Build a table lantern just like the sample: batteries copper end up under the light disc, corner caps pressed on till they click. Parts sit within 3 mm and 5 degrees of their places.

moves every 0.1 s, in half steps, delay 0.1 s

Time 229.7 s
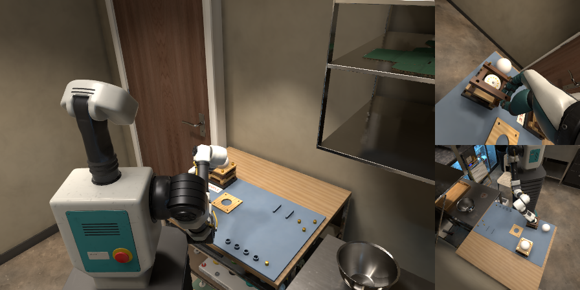C529 R467713541500600501419499558012t515532625i524559626m506559626r490543556l478541551e475695457

R496510498
R496508498
R497510497
R496510498
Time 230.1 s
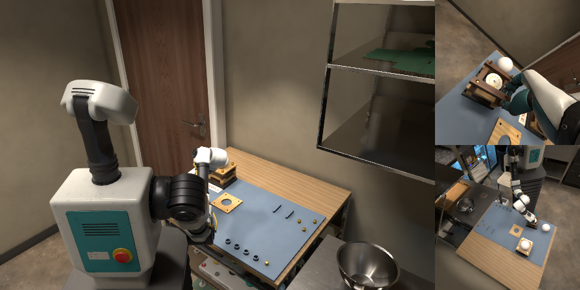C529 R467716541500600501419499558012t515532625i524559626m506559625r490543556l478541551e474696456

R496510498
R496508498
R498506499499500502500
R498506499497500503500
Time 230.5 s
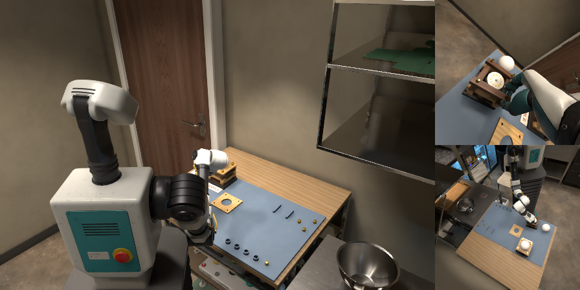C529 R467718541500600501419499558012t515532625i524559626m506559625r490543556l478541551e474696456

R498506499497500503500
hold
hold
Rm500496499
